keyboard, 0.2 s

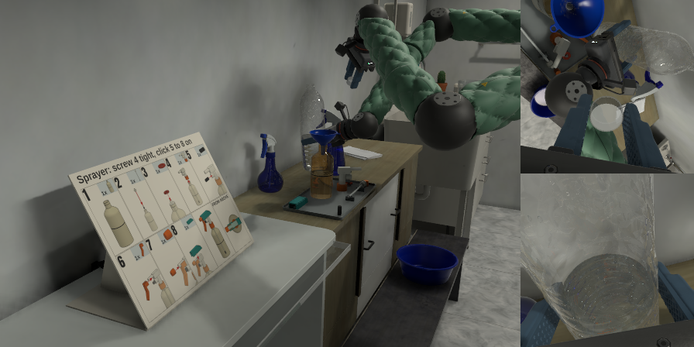R 183 377 1753, -74 33 58, 59 -8 80, 84. L 278 158 1576, -13 83 54, -32 -55 77, 32. Base. Camera 535, 0 28 96, 100 0 0

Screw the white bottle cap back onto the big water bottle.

R> a15 f16 w8 k1 j3 x9 L> a27 f1 w43 k5 q14 l9 x10
